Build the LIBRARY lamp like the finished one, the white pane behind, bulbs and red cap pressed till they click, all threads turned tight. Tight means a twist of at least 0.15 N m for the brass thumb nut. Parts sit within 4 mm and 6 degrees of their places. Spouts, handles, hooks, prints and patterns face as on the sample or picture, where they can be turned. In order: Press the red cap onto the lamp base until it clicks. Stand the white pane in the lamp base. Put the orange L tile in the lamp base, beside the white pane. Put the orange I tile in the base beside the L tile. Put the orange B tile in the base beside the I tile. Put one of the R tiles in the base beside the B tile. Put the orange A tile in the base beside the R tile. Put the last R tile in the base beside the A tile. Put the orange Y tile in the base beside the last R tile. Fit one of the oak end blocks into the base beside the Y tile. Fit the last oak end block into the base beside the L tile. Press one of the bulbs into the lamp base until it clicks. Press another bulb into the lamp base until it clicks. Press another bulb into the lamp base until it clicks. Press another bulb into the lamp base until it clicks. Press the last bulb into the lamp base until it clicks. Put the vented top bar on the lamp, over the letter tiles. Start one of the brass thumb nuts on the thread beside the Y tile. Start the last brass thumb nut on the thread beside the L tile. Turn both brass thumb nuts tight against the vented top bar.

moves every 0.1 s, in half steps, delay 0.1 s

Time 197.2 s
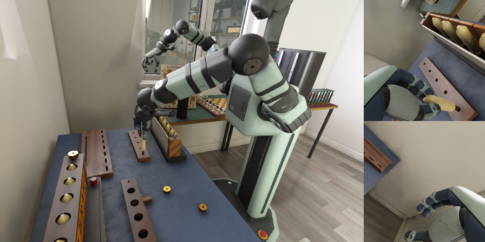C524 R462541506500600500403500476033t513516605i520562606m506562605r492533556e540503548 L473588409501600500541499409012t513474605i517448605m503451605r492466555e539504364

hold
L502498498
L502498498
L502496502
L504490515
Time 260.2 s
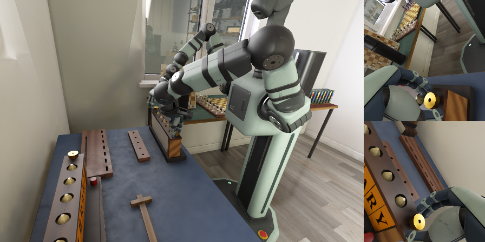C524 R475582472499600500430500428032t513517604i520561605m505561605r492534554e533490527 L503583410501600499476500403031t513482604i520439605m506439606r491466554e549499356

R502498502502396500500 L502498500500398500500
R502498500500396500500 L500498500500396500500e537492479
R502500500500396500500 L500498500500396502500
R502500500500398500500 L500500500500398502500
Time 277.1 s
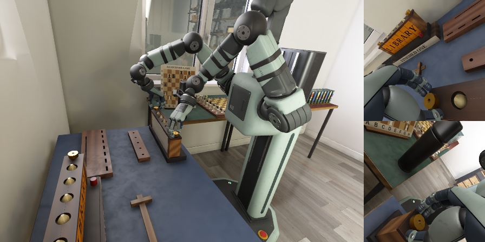C524 R474582472499600500587501549031t513518604i520561605m505561605r491534556e513503474 L503584409501600498551501586031t512482604i520439605m506439605r491466555e549488401

R504500501500504502500t500507500i500493500m500493500e493508507 L502498498500504500500t500493500i500507500m500508500
R502498498t500510500i500495500m500495500 Lt500490500i500509500m500505500
R502498500502502500500t500504500i500495500m500495500 L502500500502502500500t500496500i500504500m500505500
R502498500502506500500t500499500i500499500m500499500 L502500500502506500500t500502500i500504500m499500500
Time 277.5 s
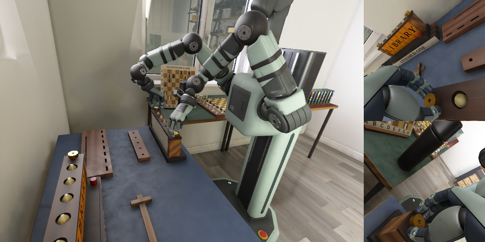C524 R474582472499600500588502548020t513523605i520555605m505555605r491534556e512504475 L503583409501600498553501585020t512477604i520445605m506445605r491466555e549488401

R504500501500520500500t501507498i499497499m500496498r500500499 L502500500500520500500t501496499i500501500m499503499
R502500500498538500500t502516495i498494498m499493497r500500497 L502498500500538500500t501487496i499505498m500506497r500500499
R502500500500566500500t502521493i498491497m499491496 L502498500500566500500t502481494i498508497m500509496r500500498
R504498501500590500500t502516495i499493498m500493497 L502498500500590500500
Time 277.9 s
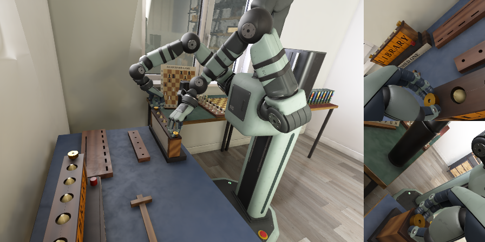C524 R474582472499600500596501528016t513525604i519553605m505554605r491534554e511503481 L503584409502600499570500572016t513475604i520447605m505446605r491466554e551487398

R504498499500602500500t501513496i500494498r500500498 L502498500500602502500t501487496i499505499m500507498r500500498
R504498499500602500500m500493498r500500498 L502498500502602502500t500487496r500500498
R502498498500598500500t502515495i499494498m499492497r500500498 L502498500502598500500r500500498e513534350
R502498498500594500500t502513496i499495499m499493498r500500498e528486582 L502498498500596500500r500500498
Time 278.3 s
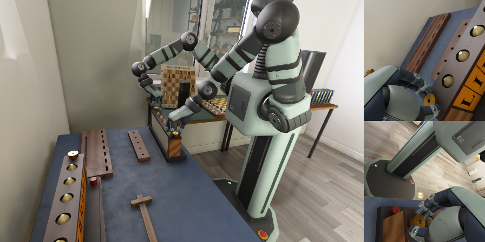C524 R475582472499600500589501455016t512525604i520552604m505554605r491534551e510502502 L503584409501600499600499506016t513475604i519448605m505446605r491466552e556485376

R502498498498594500500r500501498 L502498498500596502500t500486495i500505498m500508497r500500498
R502498500498596502500t501514495m500493497r500501498 L502498498500598502500r500499498
R502498500500598500500t500513496r500501498 L500500498498600500500t499487496m499507497r500499498
R502498498500600500500r500501498 L500498500498602500500t499486496r500499498
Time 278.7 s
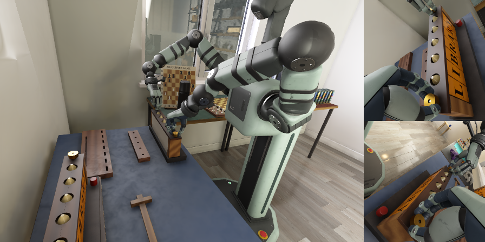C524 R475582473499600500538501407016t513525604i520552605m505554605r491535549e518498519 L503584410501600499579499439015t513475604i520448605m506446605r491465549e560497349

R500498498500602500500t501515496i499494498m500492497 L500498500500604502500t499484495m499508497r500499498
R500498500500602500500t502517495i499493498r500501499 L500498498502604502500t500481493i499506498m500509496
R500498500500602500500t503520493i498493497m499490496 L500498498500604500500t500480493i499507498
R500498500500604500500 L500498500498604500500t499481493
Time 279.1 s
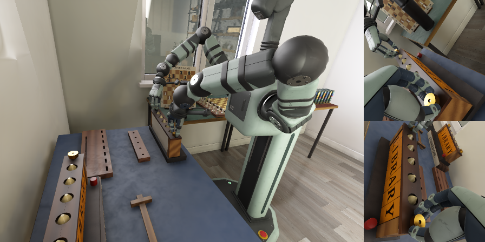C524 R475582472499600500463500407015t512525604i520552605m506554605r491536547e529493527 L503583409500600500515500401015t514474604i520448605m505446605r491464547e557504344

R500498500502604500500i498492497 L500498500498604500500m500510496
R500498500502602502500t502518493 L500500500498604500500
R498498500500602502500e507462400 L500498502498602500500
R498498502500600500500t501517494e492480404 L502498502498600500500
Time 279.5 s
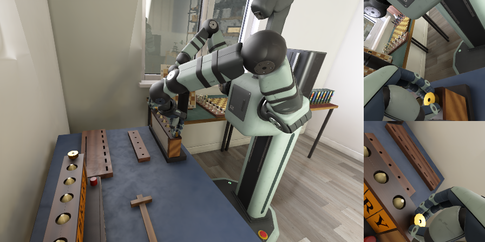C524 R475582472499600501414500450015t513526604i519553605m504554605r491536547e535485517 L503583409501600500450500413014t513474604i521447605m505446605r491464547e545502359

R500498502500600500500t501512496i500494498m501493497e489490394 L502500502498602500500
R500498502500602502500 L502498502498602500500
R500498502500592502500m500493497 L502498502498590500500
R502498502500570502500i499495499 L502498502498568502500
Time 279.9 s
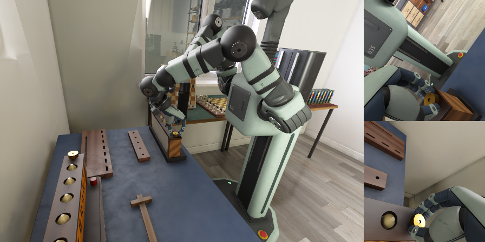C524 R474582472499600501405499530015t513525604i520552605m506554605r491536547e535481494 L503584409502600500402502479015t513474604i521448605m505446605r491464547e537499383

R502498502498544500500 L502498502498542502500
L502498500500518500500
R502498502500504500500t501515495i498494498m500492497 L502498500500504500500
Rt501517494i498493497m500491496
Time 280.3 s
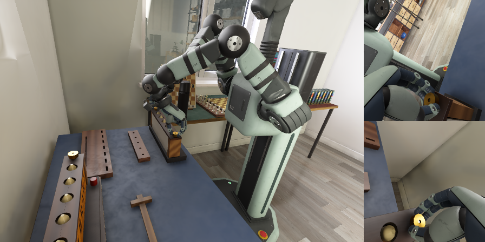C524 R474582472499600500416499554016t513525604i520552605m505553605r491536547e534483484 L503584409502600500400502505014t513474604i521448605m505446605r491464547e538498397

Rt501518494 Lt499483494
Rt500509498i500496499m499495498 Lt500492498i499504499m500505498
R502498502500498500500t500499500i501500500m499500500 Lt501500500i500499500m500500501
R502498502500496500500i500501500m500501500 L502498500500498500500t500501500m500499500
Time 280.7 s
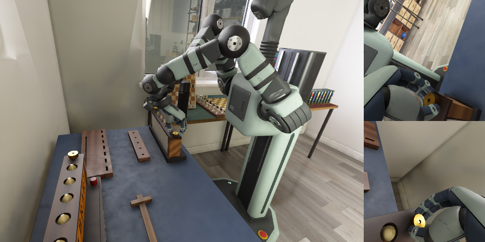C524 R474582472499600501416499554016t513524604i520552605m505553605r491536547e534483483 L503584409502600500400502505016t512475604i521448605m505445605r491464547e538498397

Ri500501500m500501500 L502498500500496500500i500499500
R502498500500486500500t500500499i500501500m500501500 L502500500500486500500i500499500m500499500
R502498498500468500500t500499500i500502500m500502500 L502500500500468500500t500501500i500498500m500499500
R502498500500442500500t500495500i500506500m500506500r500500501 L504500501500442500500t500505500i500494500m500495500r500500501
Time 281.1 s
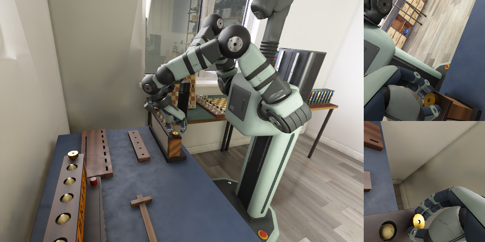C524 R474582472499600501412499547020t513522604i520554605m505555605r491536547e534483484 L503583409502600500400502497019t512476604i521446605m505444606r491464547e538498395

R504500501500416500500t499494500i500506500r500499504 L504500501500418500500t500507500i499493500r500501504
R504498501498404500500t500496500r500498505 L502498500500404500500t500505500r500502505e516508391
R502498500498402500500t500499500i500502500r500498506 L502498500500400500500i499498500r500502506
R502498500500400500500 L504498502500400500500
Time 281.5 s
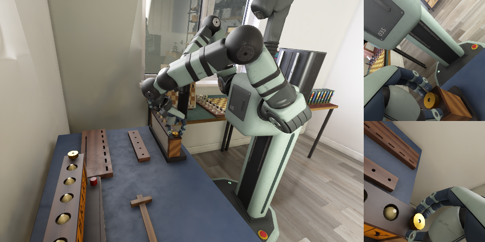C524 R474582472499600500401499488031t513517604i520560605m505560605r491535551e535482504 L503584409501600500420501440031t512482604i520439605m505439606r491466551e539500376

R502500500502398502500r500499503 L502498500500400500500r500500503
R502498500500396502500i500501500 L502498500500398500500
R502498502500396500500 L502498500500398500500
R502498502500396502500r500500501 L502498500500398500500e554500444
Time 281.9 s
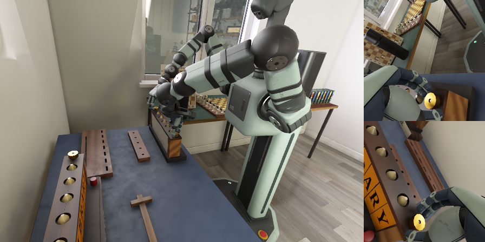C524 R475582472499600500436500423031t513517604i520561605m505561605r491533555e533491529 L503583410501600499483500401031t512482604i520439605m505439606r491466555e549500356

R502500500500396502500 L500498500500396500500
R502500500502396500500 L500498500500396502500
R502500500502396500500 L500500500500398502500e526482503
R504500501500396500500 L500498500500398500500
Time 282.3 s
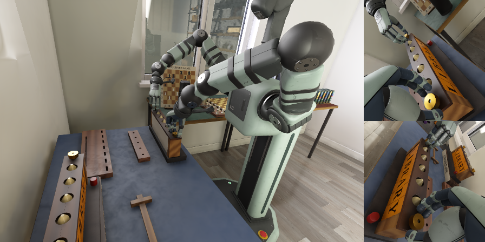C524 R474582473499600501499501400031t513517604i520561605m505561605r491533556e525497529 L503584410501600499549498413031t512482604i520439605m505439606r491466555e560498348

R504500501500396500500 L500498500500398500500
R502498502500398500500 L500498502500398502500e479454586
R502498502500400500500 L500498502500400502500e467466601
R502500500500402500500 L500500500502400500500
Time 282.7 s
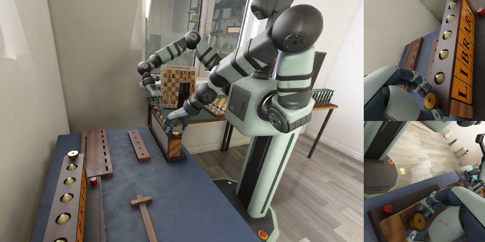C524 R474582473498600500575501434031t513517604i520561605m505561605r491533556e514500514 L503584409501600498598498479031t512482604i520439605m505439606r491466555e560489360

R504500499500400500500 L500500500502398500500
R504498501502398500500 L502498500500396502500
R502498500502398500500 L502498500500394502500e473508614
R500498498500408500500 L502498498500404500500
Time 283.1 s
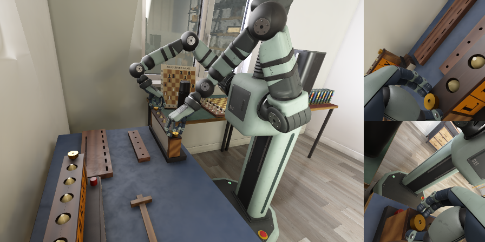C524 R474582473499600500600501504031t513517604i520561605m505561605r491533556e510502493 L503584409501600498586500552031t512482604i520439605m505439606r491466555e555484388

R501498496500428500500 L500500498502426500500
R502498498500454500500 L502500500500452502500
R504498501500478500500 L502498500500478500500
hold
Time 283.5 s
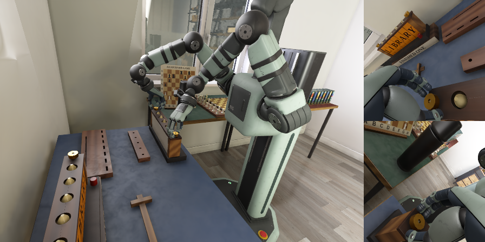C524 R474582472499600500587501549031t513517604i520561605m505561605r491533556e513503475 L503584409501600499552501586031t512482604i520439605m505439606r491466555e550488402

Re491508505
hold
hold
hold
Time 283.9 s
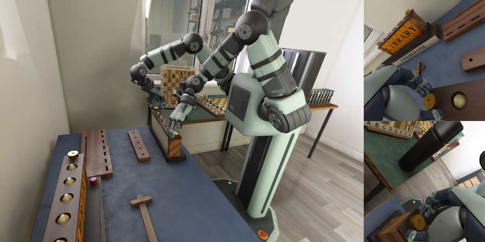C524 R474582472499600500587501550031t513517604i520561605m505561605r491533556e513503474 L502584409502600499551500586031t512482604i520439605m505439606r491466555e550488402

Rt500502500i500498500m500497500 Lt500497500i500502500m501504499
R502498498500502500500t500506500i500494500m500494500 L502500498500502502500t500494500i500506500m501506499
Rt500509500i500491500m500494500 L502500498500504500500t500491500i500509500m500505500
R502500500500504500500t500509500i500496500m500495500e491508507 L502498500500504500500t500496500i500504500m500504500
Rt500503500i499496500m500495500e491508507 Lt500502500i500505500m500504500
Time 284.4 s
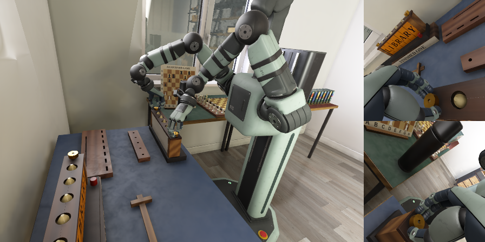C524 R474582472499600500587501549019t513523604i520555605m505555605r491533556e513503474 L503584409502600499553500585020t512477604i520445605m505444605r491466555e550488402

R502500500500506500500i499499500m500498499 L502500498500504500500t500501500i501500500m500503500
R504500501500520500500t501512496i499494498m500494497r500500498 L502500500500518500500t501490498i500504499m500504499r500500499
R502500500500534500500t503521492i499490496m500490495 L502500500500538500500t502482495i499507498m500507497r500500497
R502500500500544500500t503523491i498489496m500489495r500500497 L502498502500564500500t501486496i499506498m500505497
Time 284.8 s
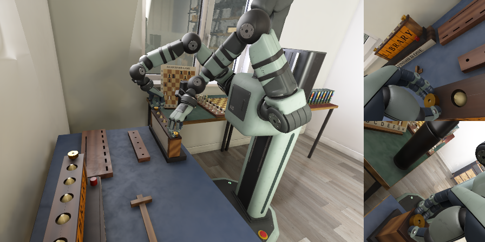C524 R474582472499600500592501539016t512524604i520553605m505554605r491534555e511504477 L503584409502600499561500579017t513476604i520447605m505446605r491466555e551487401

R504498501500546500500t503523491i498489497 L502498500500584500500t501485496i498507498m500507497
R504498501500530500500m499488495r500500498 L502498500502576502500t501484495r500500498
Rr500500498 L502498500502556502500r500500498
Rr500500498 L502498500500530500500r500500498
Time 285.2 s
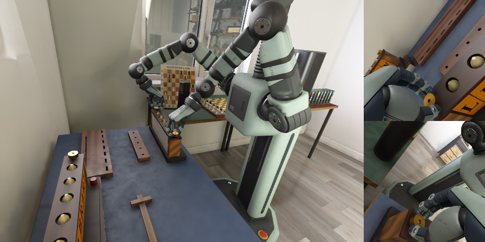C524 R474582472499600500599501514015t512525604i520552605m505553605r491534552e509503488 L503584409501600499593499537016t513475604i520447605m505446605r491466552e555484388

L502498500500510500500r500499498
Rr500501498 Lt501482494i499509497m499508497r500499498
Lt501484495i499507497m499507497r500499498
R502498500500504500500 L500498500500502500500r500499498
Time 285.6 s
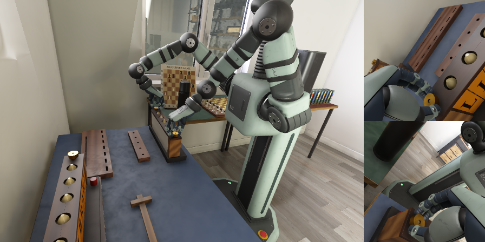C524 R474582472499600500599501514015t513525604i520552605m504553605r491534550e509503488 L503584409501600499596499529016t513475604i520448605m505447605r491465549e556484383

R502500500500522500500m500489496r500501498 L500498498500512500500
R504500501500540502500 L502498498500526500500
R504500501500550502500t501520492i498491497m501490496 L502498498500542500500t501482494i499508498m500508497e502514434
R502500500500548500500t502523491i498490496m501490495r500501499 L502498500500552500500t500484494i499507498m501507497
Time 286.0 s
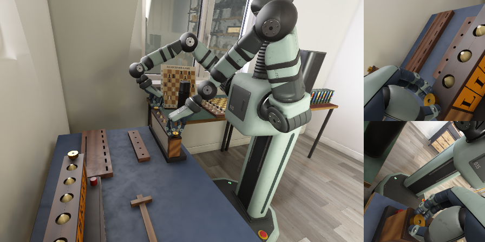C524 R474582472499600500600501494015t513525604i520552605m504553605r491535548e509503492 L503584409501600499599499515016t513475604i520448604m504447605r491464547e556484379

R502500500502530498500 L500498500500548502500t500485495m501506497
Rm500489495 L500498500500536502500t500482494i499508498m500508497
R502498500500502500500 L500498500500520500500t500483494m500507497
L500498500500506500500t500480493i499508497m500508497
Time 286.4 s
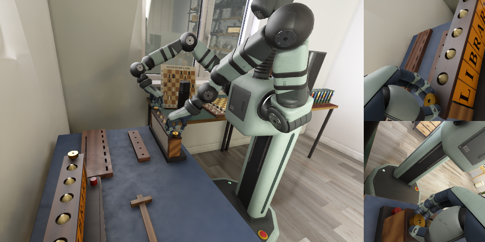C524 R474582472499600500597501476015t512525604i520552605m505553605r491536547e509503499 L503584409501600499599499486016t513476604i520448605m505447604r491464547e558488365

Lt500478491i498509496m500509496
Lt501477491i498509496
R502500500500502502500 L500498500500504500500i498509497
R502500500500518502500t503521492m500490496 L500498498500522500500t501479492i498508497
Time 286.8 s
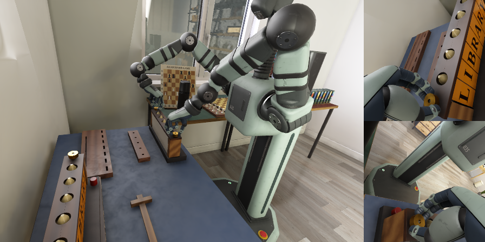C524 R474582472499600500597501475015t512525604i520552605m505553605r491536547e509503499 L503584409501600499598499483015t513475604i520449604m505447605r491464547e558489363

R502500500500538500500 L502498498500544500500
R502500500500560500500t503520493i499491497 L502498498500570500500m500508496e512550419
R502500500500574500500 L500498500500588500500t500481493i499509497
R502500500500568500500 L500498500500582500500
